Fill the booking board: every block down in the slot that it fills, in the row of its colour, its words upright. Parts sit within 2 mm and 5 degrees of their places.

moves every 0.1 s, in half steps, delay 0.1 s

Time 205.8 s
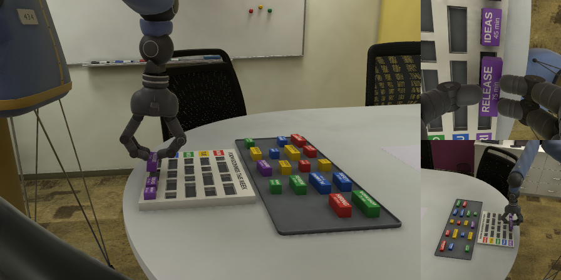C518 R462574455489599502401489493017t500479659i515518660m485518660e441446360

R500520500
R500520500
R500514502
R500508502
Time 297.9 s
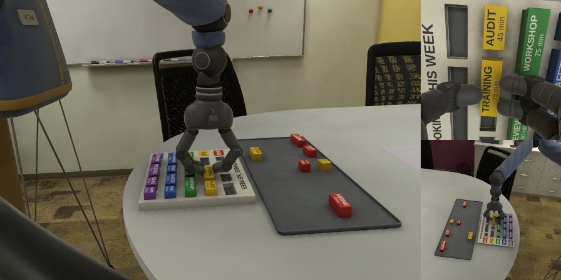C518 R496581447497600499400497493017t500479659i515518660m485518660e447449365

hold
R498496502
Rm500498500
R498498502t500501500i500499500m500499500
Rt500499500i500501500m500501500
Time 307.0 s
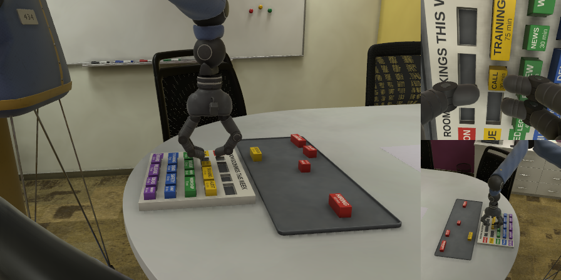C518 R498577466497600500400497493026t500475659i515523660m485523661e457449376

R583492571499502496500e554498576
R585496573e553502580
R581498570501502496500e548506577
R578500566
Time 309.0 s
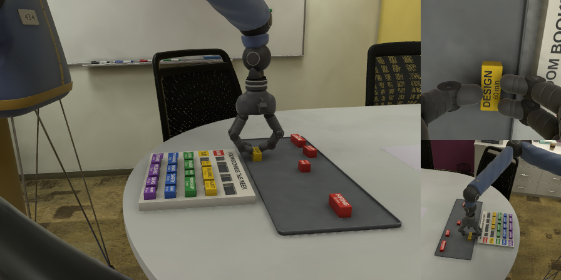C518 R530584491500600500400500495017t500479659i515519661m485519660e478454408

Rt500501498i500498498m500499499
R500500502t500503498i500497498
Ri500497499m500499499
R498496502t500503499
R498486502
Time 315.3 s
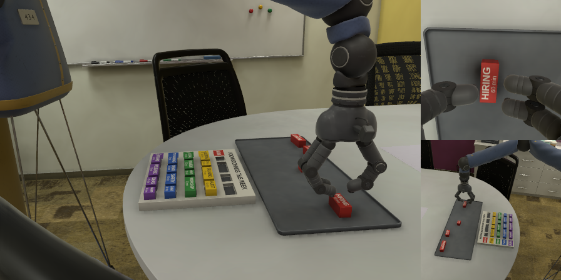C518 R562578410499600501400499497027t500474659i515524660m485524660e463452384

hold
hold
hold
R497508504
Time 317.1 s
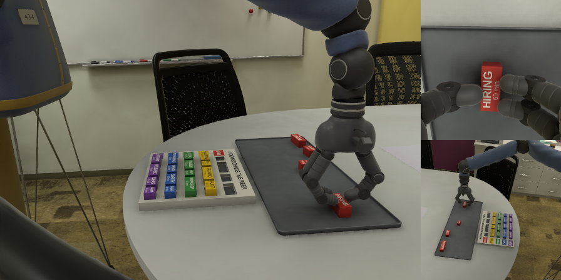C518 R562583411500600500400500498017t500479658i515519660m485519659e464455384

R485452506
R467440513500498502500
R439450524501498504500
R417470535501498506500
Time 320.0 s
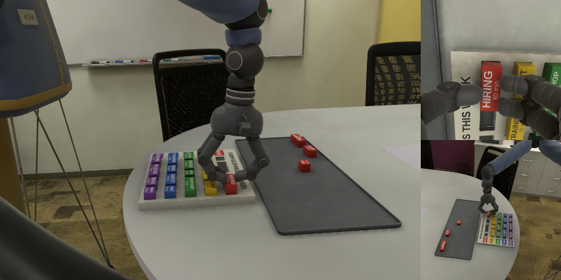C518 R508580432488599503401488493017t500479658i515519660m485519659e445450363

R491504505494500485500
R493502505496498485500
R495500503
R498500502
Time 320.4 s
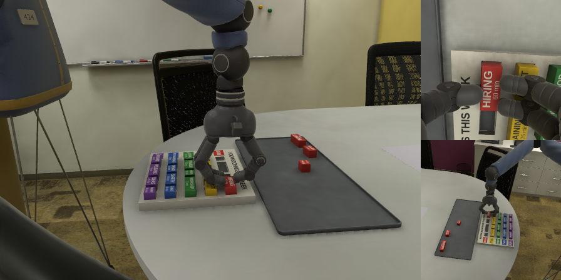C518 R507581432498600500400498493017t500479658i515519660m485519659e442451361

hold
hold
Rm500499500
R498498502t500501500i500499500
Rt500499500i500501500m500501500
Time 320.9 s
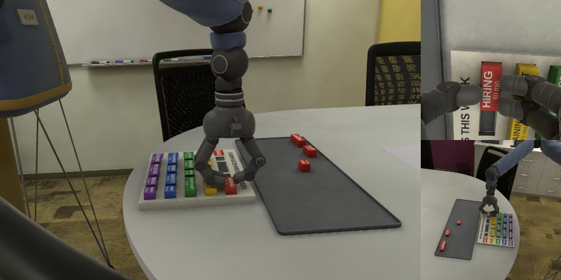C518 R507582432498600500400498493017t500479658i515519660m485519660e442451360

R498496502t500498500i500502500m500502500
R498486502
R503474507t500496500i500504500m500504500e503488505
R522466526i500504500e521480522
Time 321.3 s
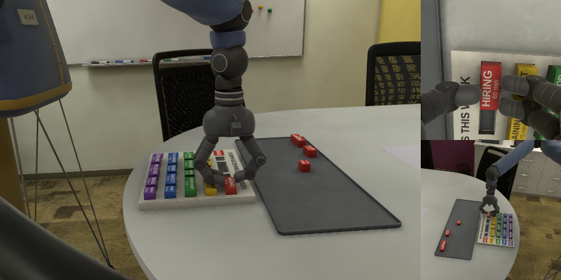C518 R507580432498600500400498493021t500478659i515520660m485520660e441451360

R545468548m500503500
R562480565498498500500
R573488575
R574496577
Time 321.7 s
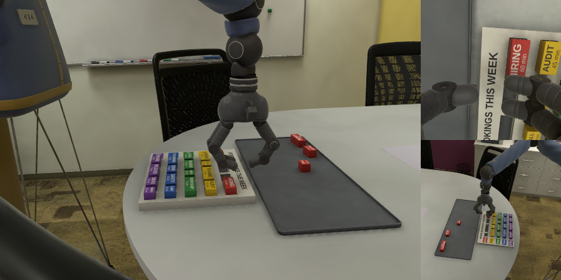C518 R520575444498600500400498492027t500475658i515524660m485524660e453447372

R572498577500498498500e564502578
R572498577
R572494577500498498500
R574496577500498498500
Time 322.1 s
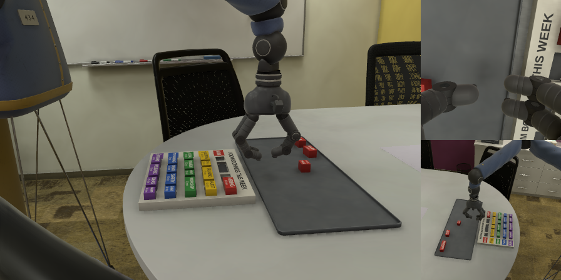C518 R534575458498600500400498491027t500475658i515524660m485524660e464447385

R573498575
R572498577500498498500
R574498577501496496500
R574496577e543510594
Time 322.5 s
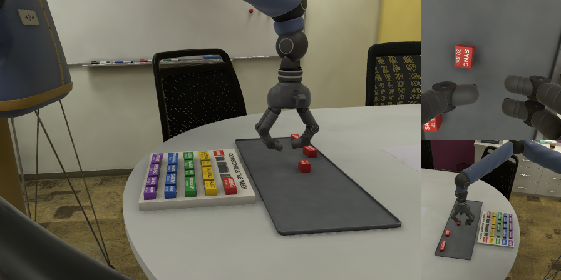C518 R550575474498600500401498489027t500475658i515524660m485524660e475450404

R571498575
R567498572
R560504563500498498500
R541508543
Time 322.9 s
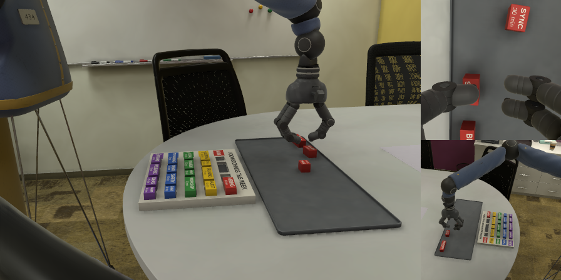C518 R565576489499600500401499488027t500475658i515524660m485524660e484452424

R520512524
R505508509
hold
hold
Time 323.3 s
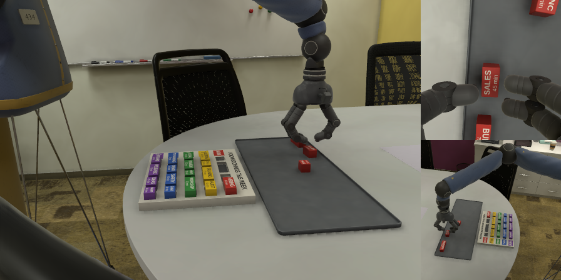C518 R570578493500600500401500487027t500475658i515524660m485524660e487454433

R498498502
R500500502
R500510502
R498520500
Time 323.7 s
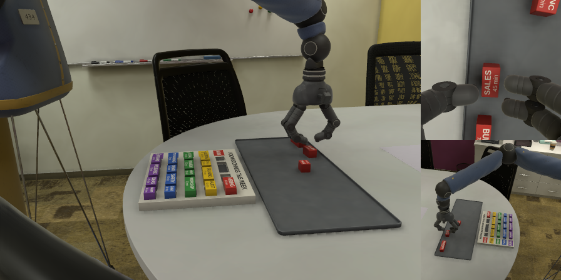C518 R570579493500600500401500487027t500475658i515524660m485524660e487455433

R498524500
R498518502t500506500i500496500m500496500
R498510502i500495500
R498504502498498500500i500495500m500496500
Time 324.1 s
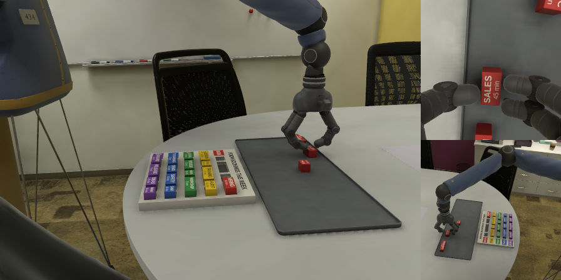C518 R570583493500600501401500487022t500478659i515522660m485522660e487458433

Rt500503500i500495500m500495500
Rt500498500i500500501
R498500502t500499499i500499499m500500499
Rt500501498i500498498m500499499
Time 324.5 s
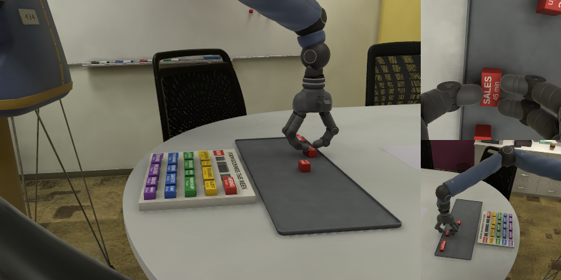C518 R570584493500600500401500487018t500479658i515519660m485519660e487458434

hold
Rt500503499
R498496502i500498500
R498484502
R496470499
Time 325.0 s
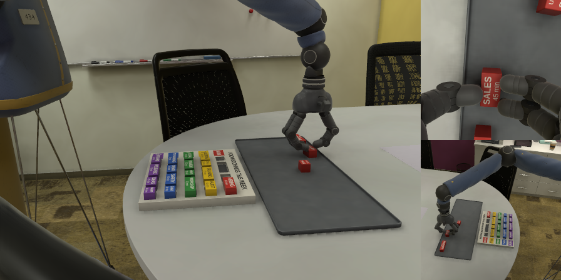C518 R570583493500600500401500487017t500480658i515519660m485519659e487458434

R482448489i500497499m500498499
R460438475502502502500
R437448455e476466427
R417474441501502504500e468478412
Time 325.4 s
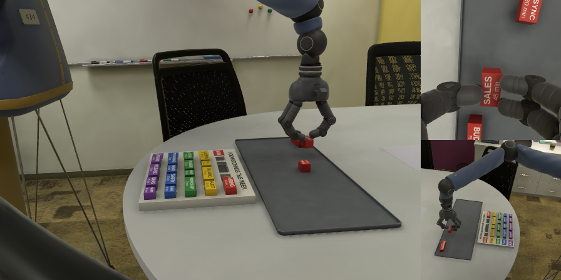C518 R565574489499600500401499488017t500480658i515519660m485519660e485452427

R410490434501504506500e463490405
R407496436503504509500e461500406
R407496436503502509500e458500410
R406498433503502509500e454500411
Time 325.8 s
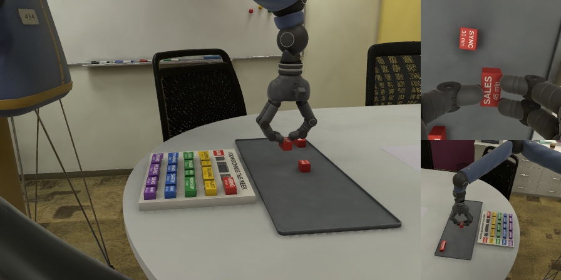C518 R546572476496600502401496489017t500480658i515519660m485519660e477448407

R406496433501504508500
R406498433501504508500
R407498436501502506500
R408498434501502506500
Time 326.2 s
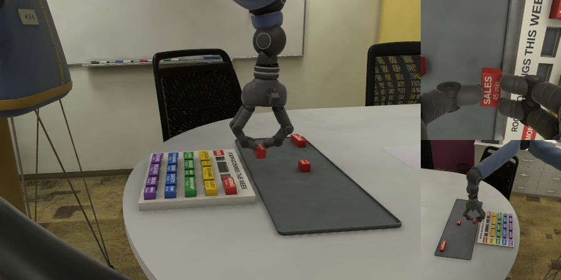C518 R524572460492600503401492492017t500480658i515519660m485519660e463447384

R411498436501502506500e442502425
R420500446501502506500e446500436
R444506462
R467512478501502504500
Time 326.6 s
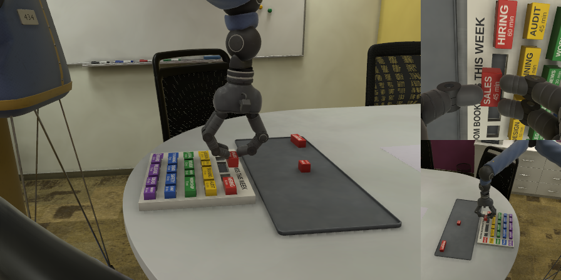C518 R509572450490599504401490493017t500480658i515519660m485519660e453447372

R487508492
R496502499500500502500
hold
hold
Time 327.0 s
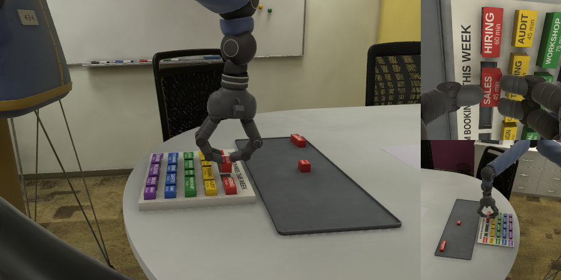C518 R507574448488599505401489493017t500480658i515519660m485519660e450449369

R500508502499500506500
R500520502499498508500
R500522502499498506500
R500512502
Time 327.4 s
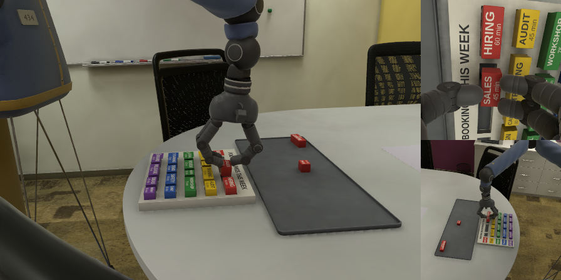C518 R507577448484599504401485492017t500480658i515519660m485519660e452450371

R500506502
R498504502
R500504500
R500504500498500500500
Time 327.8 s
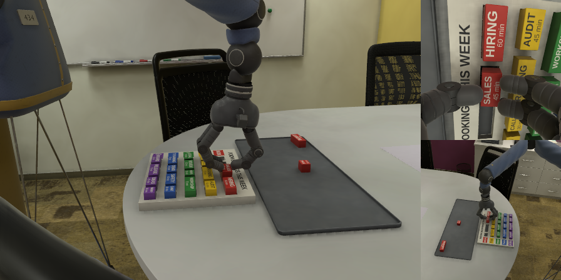C518 R507579448484599504401484493017t500480658i515519660m485519660e453451371

R498504502497500493500
R495504503494500487500
R491502505492500485500
R493502505494500487500
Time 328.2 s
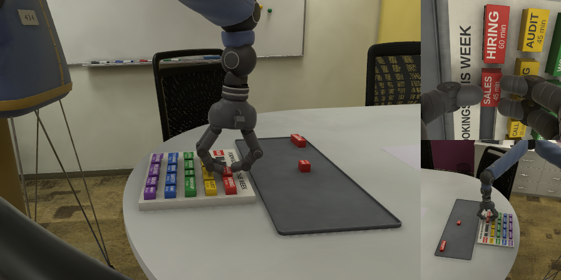C518 R507581448490599501401490493017t500480658i515519660m485519660e453452371

R495500503497500491500
R498500502
hold
hold
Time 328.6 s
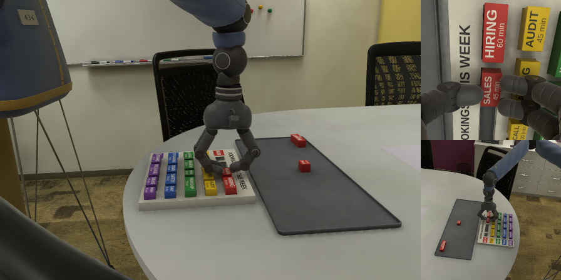C518 R506582448495600499400495493017t500480658i515519660m485519659e452452370

Rt500502500
R498498502t500501500i500499500m500499500
Rt500499500i500501500m500501500
R498496502t500498500i500502500m500502500
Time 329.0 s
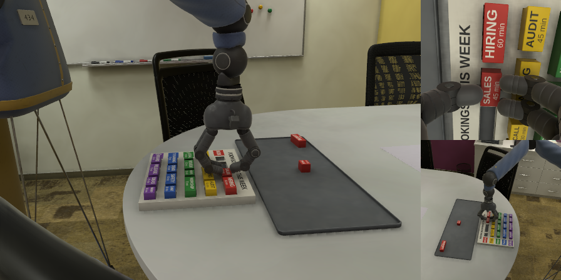C518 R506582448495600499400495493017t500479658i515519660m485519660e452452370

R499486504498504500500
R503474509498510500500t500496500i500504500m500504500
R522466528500530500500i500504500e515488519
R540468549500552500500
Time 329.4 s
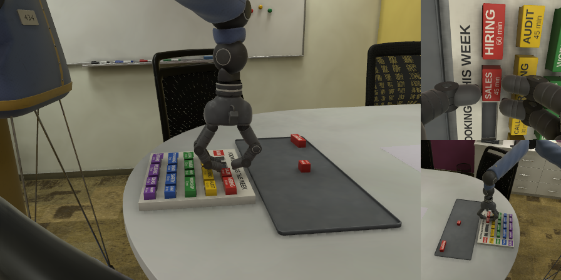C518 R507579449495600499400495498023t500476658i515522660m485522660e452451370

R554480566500568498500
R555494570500574498500
R553498568500576498500
R552496566498576498500e542510554
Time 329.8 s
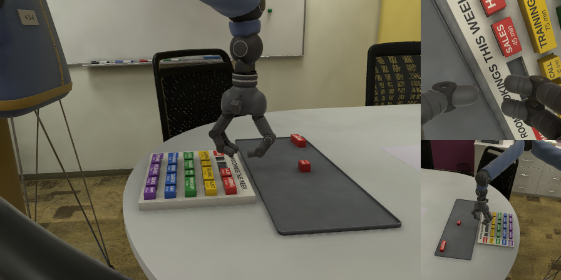C518 R519576462496600502411495546027t500475658i515524660m485523660e460452379

R548496565498578498500e542490562
R548496563498578498500e539492559
R547496559500576498500e534514552
R545498558500576498500e531526548
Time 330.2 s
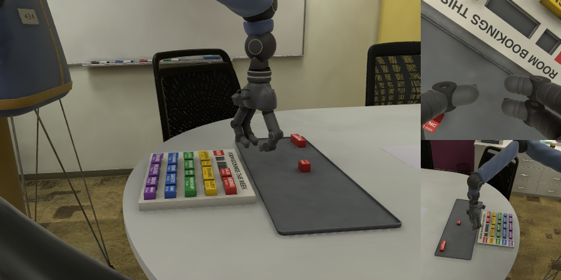C518 R531576476498600502456497590027t500475658i515524660m485523660e471452394

R545498556500576498500e531518554
R543498556498576500500e532498562
R545496558498576500500e532502564
R545496560498576500500e531514566
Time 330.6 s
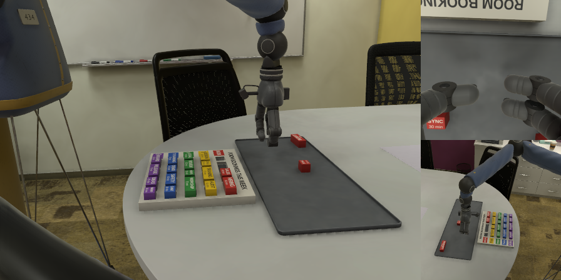C518 R540576486499600502503498600027t500475658i515524660m485523660e476453403

R545498558498578498500e530502572
R547498561498578498500e530504576
R549496561498576500500e529506582
R548498563500576500500e528504588
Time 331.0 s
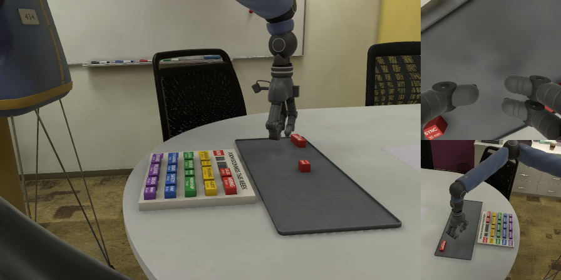C518 R552576500500600501562499579027t500475658i515524660m485523660e484454423

R552498566498576500500e526514589
R555496570498576500500e525526595
R553500570498570500500e521516603
R552502566498564498500e517516602
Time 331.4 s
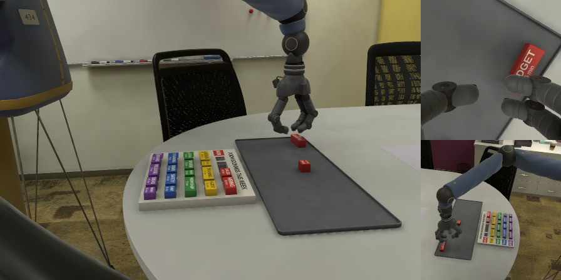C518 R563576514499600500594501535027t500475658i515524660m485523660e489456443

R537506547500548498500e510524571
R520512528500530498500
R507508509500514498500
hold
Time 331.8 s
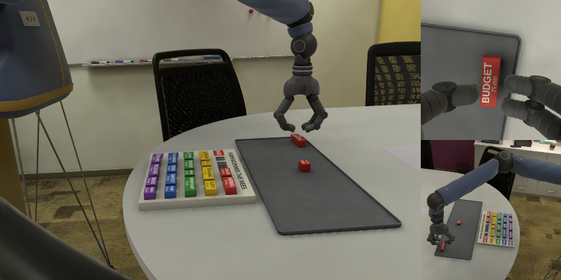C518 R569578521500600500599500511027t500475658i515524660m485523660e490460453

R498498502
R498498502
R498500502
R496510497500498500500
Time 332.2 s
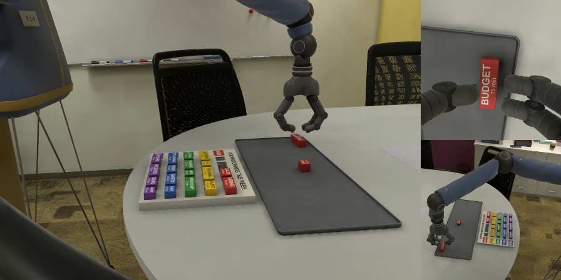C518 R569578521500600500599500511027t500475658i515524660m485523660e490460452

R493520495
R494522497500498500500
R496518499t500506500i500496500m500496500
R498510502i500495500
